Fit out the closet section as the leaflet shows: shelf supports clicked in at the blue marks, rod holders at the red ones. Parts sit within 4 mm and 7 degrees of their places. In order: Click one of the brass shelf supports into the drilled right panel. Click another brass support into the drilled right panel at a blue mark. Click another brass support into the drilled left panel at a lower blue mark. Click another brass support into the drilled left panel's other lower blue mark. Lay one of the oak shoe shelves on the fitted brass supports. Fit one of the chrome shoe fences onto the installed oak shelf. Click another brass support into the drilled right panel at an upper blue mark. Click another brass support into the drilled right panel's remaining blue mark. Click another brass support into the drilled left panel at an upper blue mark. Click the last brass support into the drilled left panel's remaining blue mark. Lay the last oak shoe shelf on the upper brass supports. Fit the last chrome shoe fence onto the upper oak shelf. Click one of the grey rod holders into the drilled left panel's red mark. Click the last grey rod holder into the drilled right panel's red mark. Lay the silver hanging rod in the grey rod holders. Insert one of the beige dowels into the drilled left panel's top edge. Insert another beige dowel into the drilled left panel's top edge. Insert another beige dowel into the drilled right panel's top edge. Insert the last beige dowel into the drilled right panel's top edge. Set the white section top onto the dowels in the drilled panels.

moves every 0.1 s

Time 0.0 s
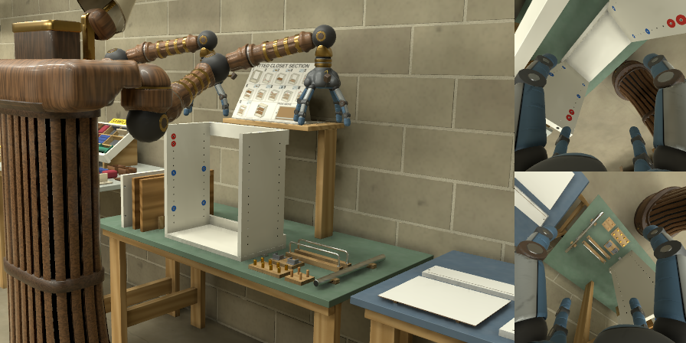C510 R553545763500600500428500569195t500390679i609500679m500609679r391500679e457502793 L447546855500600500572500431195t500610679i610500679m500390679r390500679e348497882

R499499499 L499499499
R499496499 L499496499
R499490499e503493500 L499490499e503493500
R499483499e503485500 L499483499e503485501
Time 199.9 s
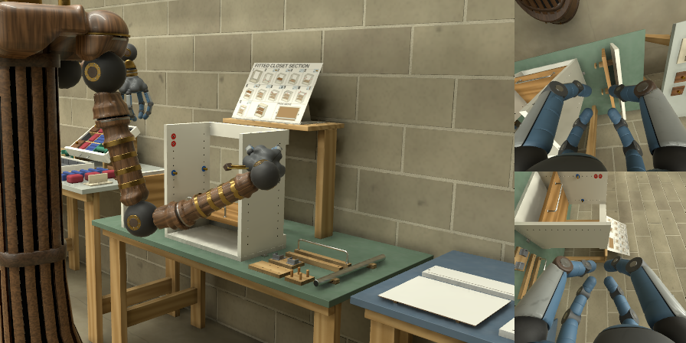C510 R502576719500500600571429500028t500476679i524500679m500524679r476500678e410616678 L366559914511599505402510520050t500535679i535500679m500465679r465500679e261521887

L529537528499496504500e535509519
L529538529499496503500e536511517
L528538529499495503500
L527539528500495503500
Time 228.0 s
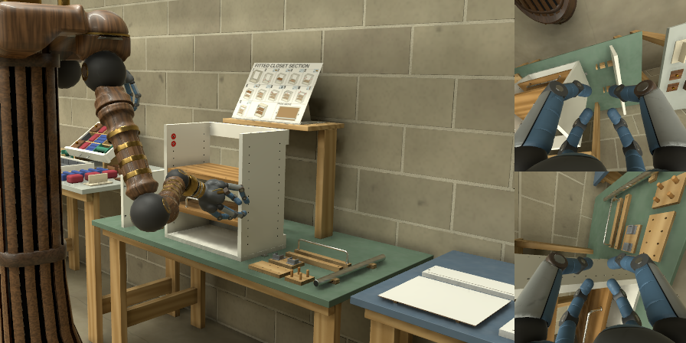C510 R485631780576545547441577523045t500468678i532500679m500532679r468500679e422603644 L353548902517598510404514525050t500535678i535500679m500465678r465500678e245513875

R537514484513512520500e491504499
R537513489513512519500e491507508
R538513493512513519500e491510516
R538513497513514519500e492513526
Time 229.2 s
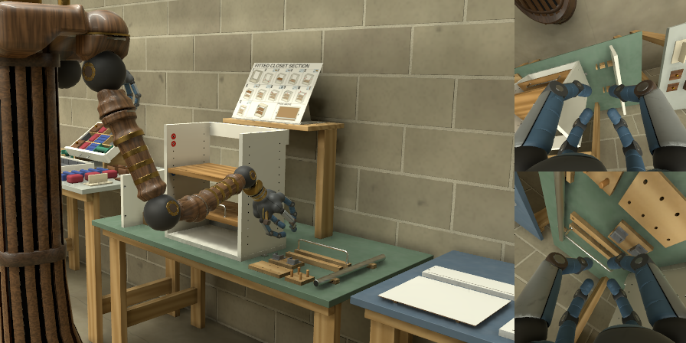C510 R529648783557573538444500583045t500468678i532500679m500532679r468500679e427610671 L353548902517598510404514525050t500535678i535500679m500465678r465500678e245513875

R533510515510513514500e552475511
R538510518511515515500e546476522
R539511520511516516500e540478530
R538511520511516516500e536477533
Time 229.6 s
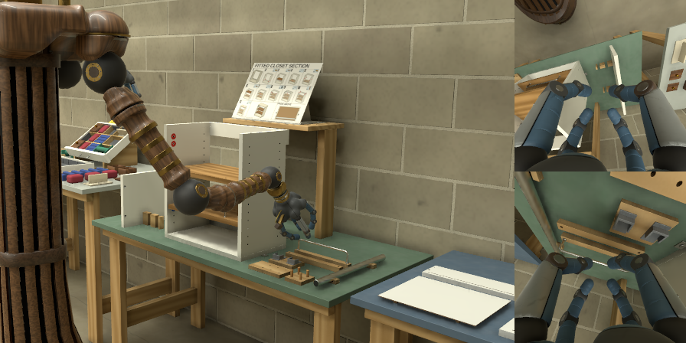C510 R546654791547579539469474591045t500468678i532500679m500532679r468500679e447599679 L354548902517598510404514525050t500535678i535500679m500465678r465500678e245513875

R537511518511515515500
R531511515509512512500
R521511512506507507500
R512508508503504503500
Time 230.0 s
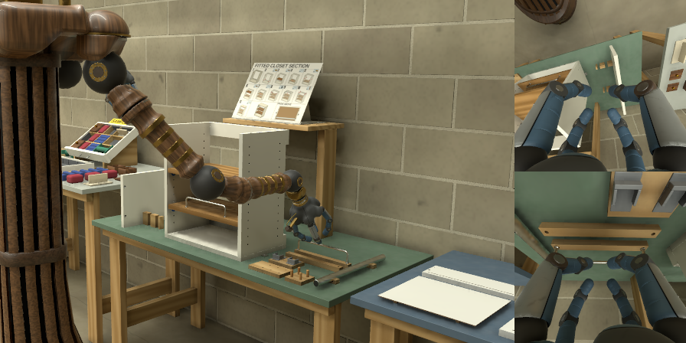C510 R558660797540582541489459591045t500468678i532500679m500532679r468500679e458591691 L354548902517598510404514525050t500535678i535500679m500465678r465500678e245513875

R505504503
hold
R500499500
hold
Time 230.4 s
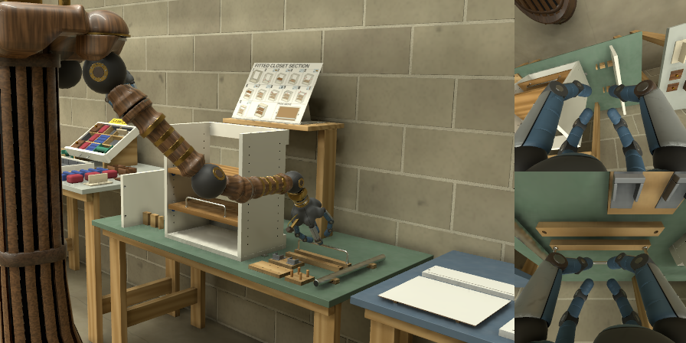C510 R559661798540582541490459591045t500468678i532500679m500532679r468500679e459590693 L353548902517598510404514525050t500535678i535500679m500465678r465500678e245513875

hold
hold
R503506502t500504500i495500500m500495500r505500500
R506512505
R507515507t500504501m500495500
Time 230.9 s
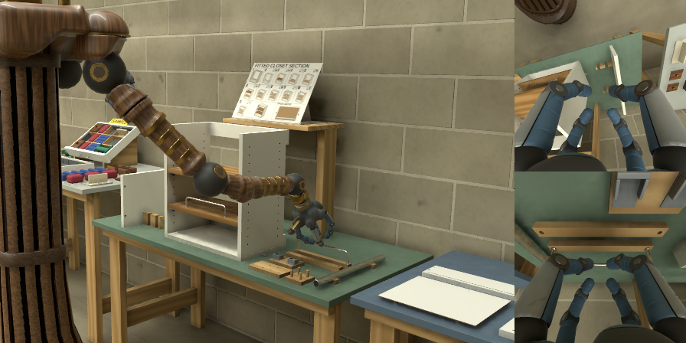C510 R560664800540582541490459591039t500471678i529500679m500529679r471500679e460588696 L353548902517598510404514525050t500535678i535500679m500465678r465500678e245513875

R507515507t500502499i496500498m500495498r504500498
R507513506t500508497i488500495m500488495r512500495
R505511505t500501500i500500501m499500500r500500501
R503506502i503500502m500503502r497500502
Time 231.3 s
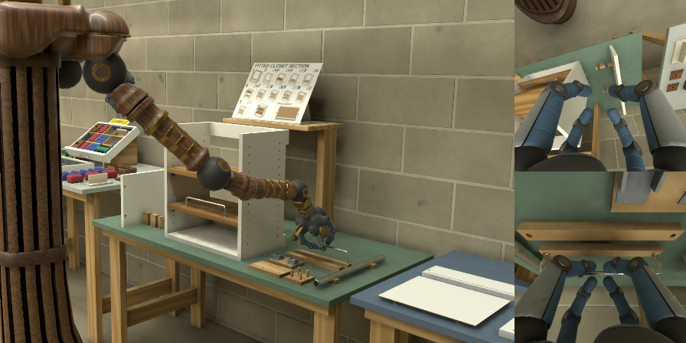C510 R563671803540582541490459591025t500476677i521500676m500521676r479500676e462585704 L354548902517598510404514525050t500535678i535500679m500465678r465500678e245513875

hold
hold
Rm500501500
hold
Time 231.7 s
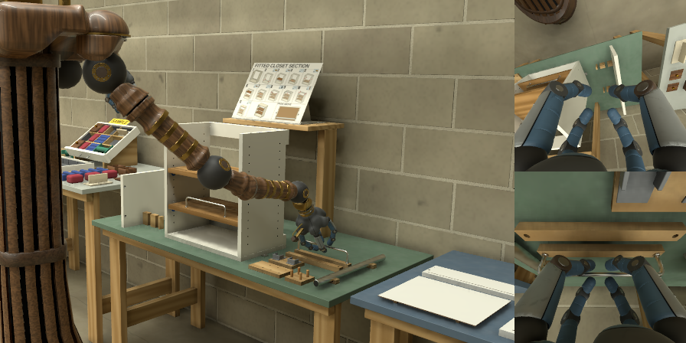C510 R564671803540582541490459591033t500473679i526500679m500526679r473500679e463585704 L353548902517598510404514525050t500535678i535500679m500465678r465500678e245513875

hold
R499500500
hold
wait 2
Rt500505500i495500500m500495500r505500500
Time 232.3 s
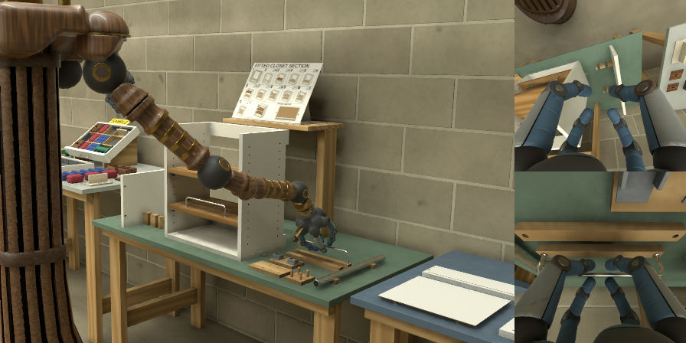C510 R564671803540582541490459591033t500474679i526500679m500526679r474500679e463584705 L353548902517598510404514525050t500535678i535500679m500465678r465500678e245513875

hold
Rt500505500i495500500m500495500r505500500
Rt500505500i495500500m500495500r505500500
Rt500505500i495500500m500495500r505500500
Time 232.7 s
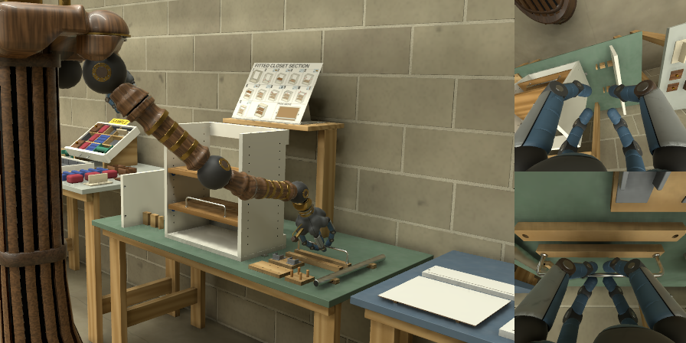C510 R564671803540582541490459591020t500481679i520500679m500520679r480500679e463584705 L353548902517598510404514525050t500535678i535500679m500465678r465500678e245513875

Rt500505500i494500500m500495500r506500500
Rt500505500i494500500m500494500r506500500
Rt500500499i494500500m500497500r503500500
R499499499t500503498i496500497m500496497r504500497
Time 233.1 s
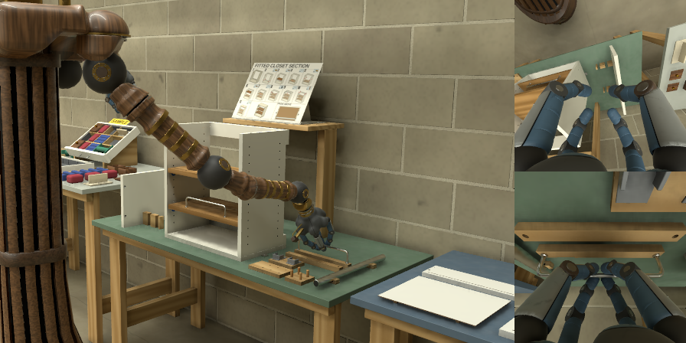C510 R564671803540582541490459591014t500483679i515499680m500517680r483500680e463584705 L353548902517598510404514525050t500535678i535500679m500465678r465500678e245513875

Rt500506497i493501495m501492495r508499495
Rt500509496i490502493m501489493r512499493
Ri490502494
Ri491501495m500492496
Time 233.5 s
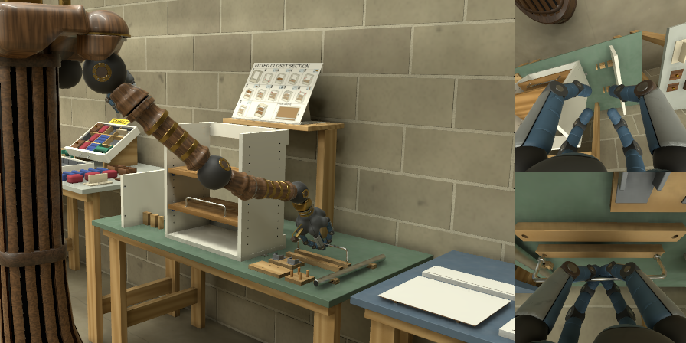C510 R564671803540582541490459591003t500488677i511500676m501511676r489500676e462585705 L354548902517598510404514525050t500535678i535500679m500465678r465500678e245513875

Rt500502499i496500498m499496499r504500498
Rt500497501i504500502m499504502r497500502
Rt500501500i499500500m499500500r501501500
Rt500503498i495500497m500496497r505500497
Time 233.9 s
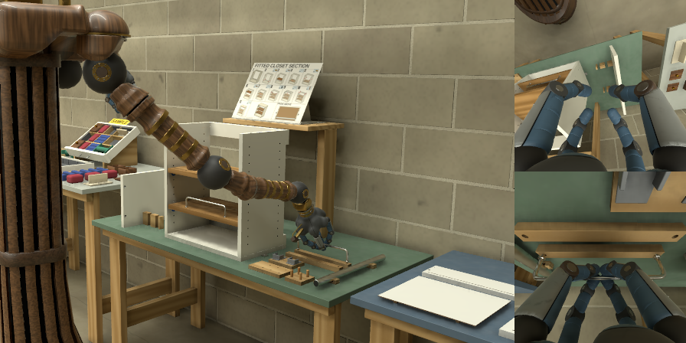C510 R564671803540582541490459591007t500487678i513500678m500513677r488500678e463585705 L354548902517598510404514525050t500535678i535500679m500465678r465500678e245513875

Rt500502499i497500498m500498499r503500498
Rt500502499i497500498m500497499r503500498
R499498498t500503499i496500498m500497498r504500498
Rt500504498i495500497m500495497r505500497
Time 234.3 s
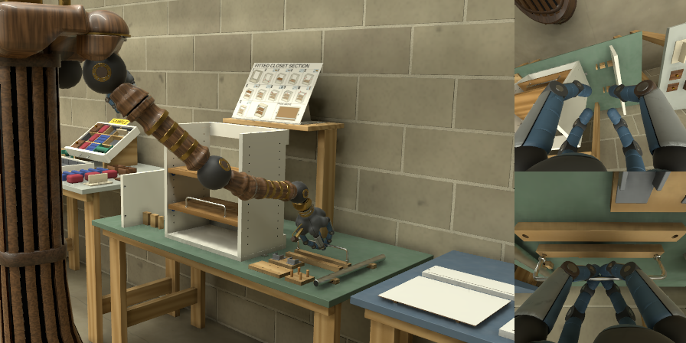C510 R564671803540582541490459591005t500487678i512500677m500512677r489500677e462585705 L354548902517598510404514525050t500535678i535500679m500465678r465500678e245513875

hold
hold
R499490499i495500498
R499481499
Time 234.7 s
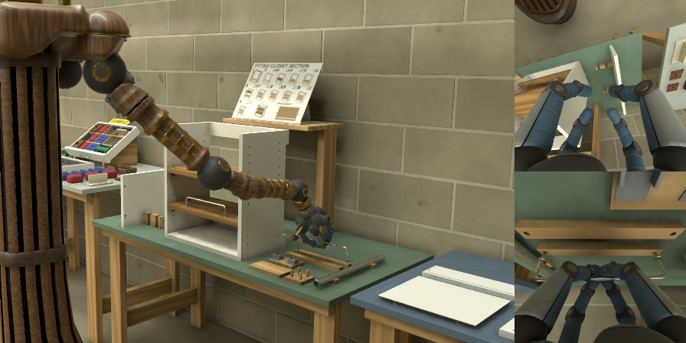C510 R563668804540582541489459591004t500488677i511500677m501512676r489500677e462585704 L354548902517598510404514525050t500535678i535500679m500465678r465500678e245513875

R500478498
R499478497i495500497r505500497
R493473492500498501500t500504498i494500496m499494497r506500497e502500484
R486470485t500505497i493500496m499493496r507500496e499505474
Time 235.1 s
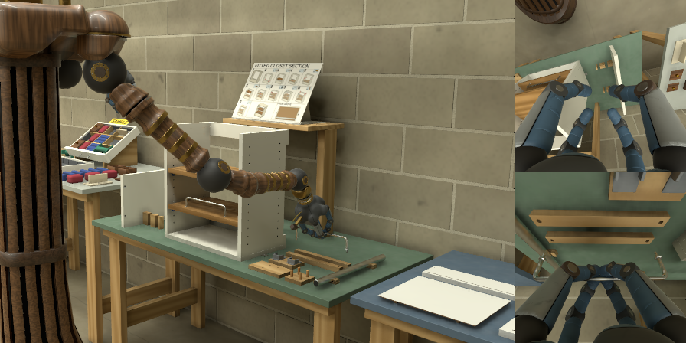C510 R562657801539582541489460591004t500488677i511500676m501511676r489500676e463586698 L354548903517598510404514525050t500535678i535500679m500465678r465500678e245513875

R475470474500497501500i492500496r508500496
R465473464500495502500
R461474459499495503500
R459476460499494503500
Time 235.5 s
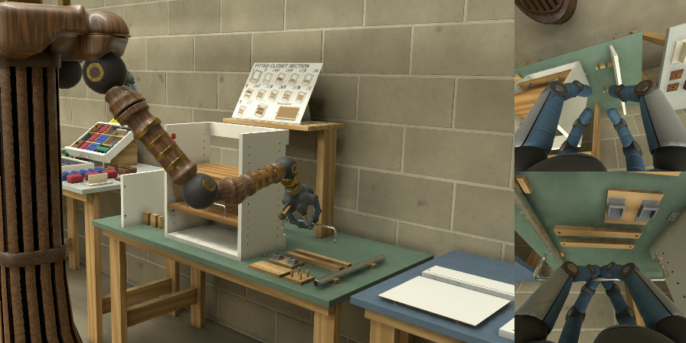C510 R546645786535583543484460590003t500488677i510500676m501511676r490500676e453595680 L353548902517598510404514525050t500535678i535500679m500465678r465500678e245513875

R457477464499494503500e473517469
R454476468499495503500e472515474
R451474474499496503500e472515482
R449472481499497503500e473514489
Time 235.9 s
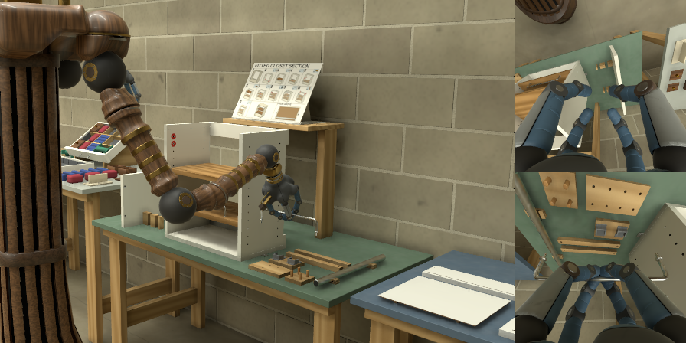C510 R525634774531584545479460589003t500488677i510500677m501511676r490500676e438603668 L353548902517598510404514525050t500535678i535500679m500465678r465500678e245513875

R447471490499498503500e477512496
R446470498499499503500e481510501
R447471504499500503500
R447471509500500503500
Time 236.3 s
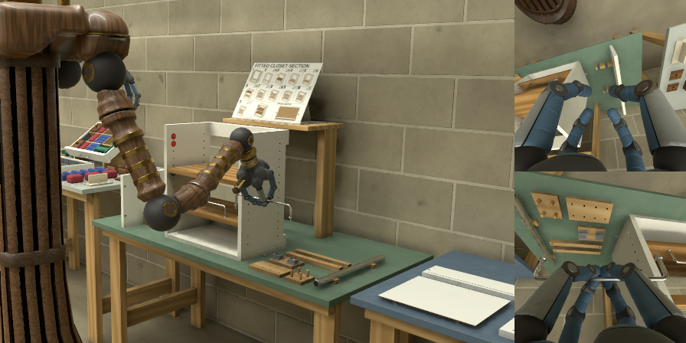C510 R501620774529585544480460589003t500488677i510500677m501511676r490500676e427609668 L353548902517598510404514525050t500535678i535500679m500465678r465500678e245513875

R447471514500501503500
R448470519500501502500
R450471522501501501500
R452472525501501501500e513496518
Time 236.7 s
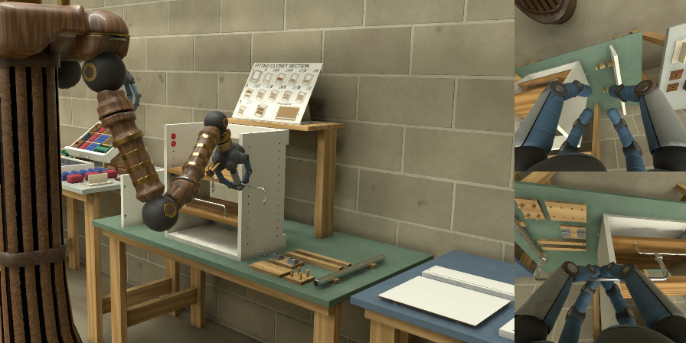C510 R479607783528585545482459589003t500488677i510500677m501511676r490500676e425611675 L353548902517598510404514525050t500535678i535500679m500465678r465500678e245513875

R454473529502501501500e521492521
R458474533502501500500e523491527
R463476536503501499500e524490532
R466477539504501499500e524488535
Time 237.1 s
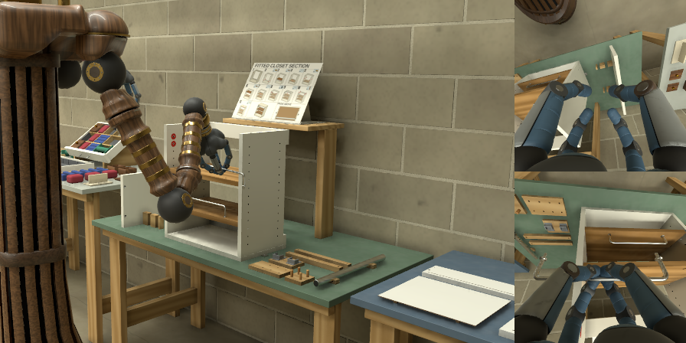C510 R462596799530583547484456588003t500488677i510500677m501511676r490500676e434607686 L354548902517598510404514525050t500535678i535500679m500465678r465500678e245513875

R470480541504501498500e523486538
R474482542503501497500e520484540
R476484543503502497500e518482542
R479487545503502498500e516480545
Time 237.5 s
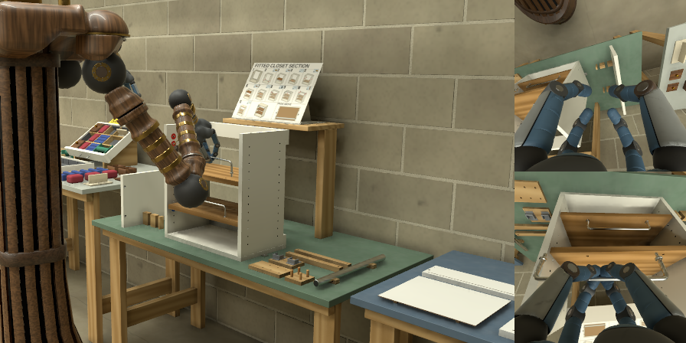C510 R450589819535580548485454588003t500488677i510500677m501511676r490500676e444600705 L354548902517598510404514525050t500535678i535500679m500465678r465500678e245513875

R482491547501502498500e513479547
R489498550498503498500e510475550
R495505548496504499500
R498510534497503499500
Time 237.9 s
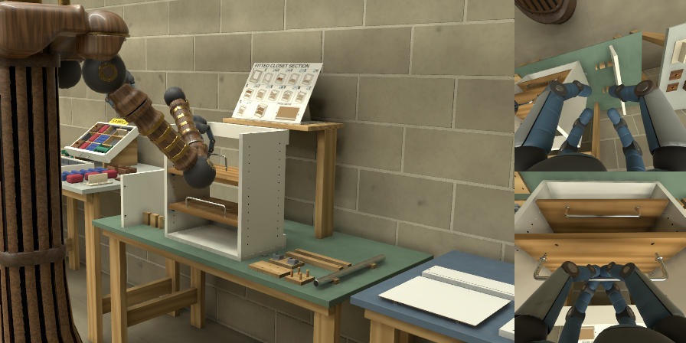C510 R446588839538582543489458590003t500488677i510500677m501511676r490500676e449589727 L353548903517598510404514525050t500535678i535500679m500465678r465500678e245513875

R500511517498501499500
R501507505
R502502499501500500500
hold
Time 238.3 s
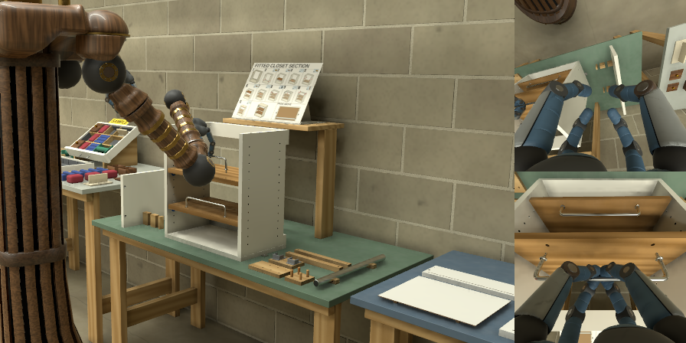C510 R447592844540582541490460591003t500488677i510500677m501511676r490500676e449588731 L353548902517598510404514525050t500535678i535500679m500465678r465500678e245513875

hold
hold
hold
hold
hold
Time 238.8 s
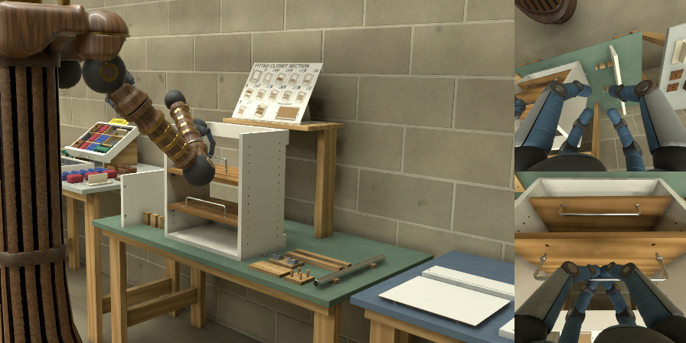C510 R447592844540582541490459591003t500488677i510500677m501511676r490500676e449588731 L353548903517598510404514525050t500535678i535500679m500465678r465500678e245513875

R500500498
R500500498
R500499498
hold
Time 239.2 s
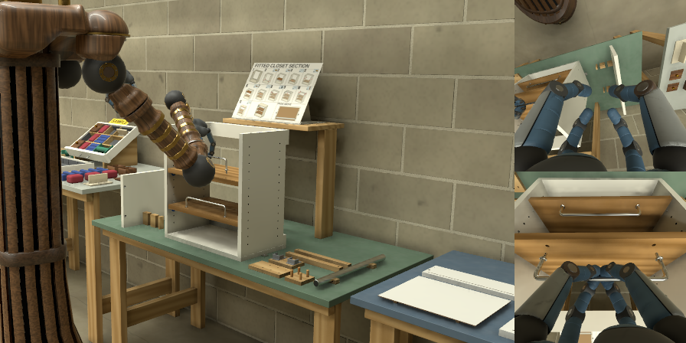C510 R447592844540582541490459591003t500488677i510500677m501511676r490500676e448588731 L353548902517598510404514525050t500535678i535500679m500465678r465500678e245513875

hold
R500501499499500501500
R500504499497501502500
R499505499495501503500
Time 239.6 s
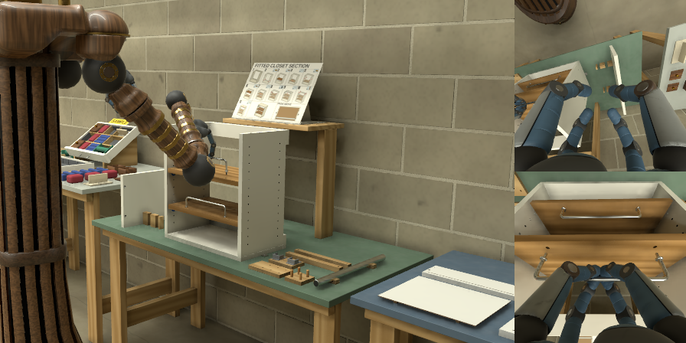C510 R447594844538584538491462592003t500488677i510500677m501511676r490500676e448588732 L353548902517598510404514525050t500535678i535500679m500465678r465500678e245513875

R499505500495500503500
R500504500497500502500
hold
hold
hold
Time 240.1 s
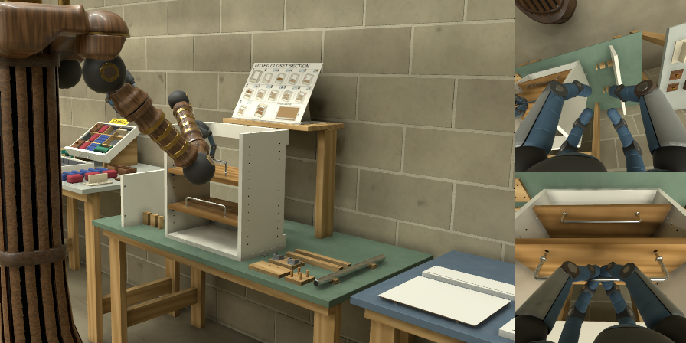C510 R447596845536587535492466594003t500488677i510500677m501511676r490500676e448586734 L354548902517598510404514525050t500535678i535500679m500465678r465500678e245513875

R499500498
R499503498
R499505497
R499505498
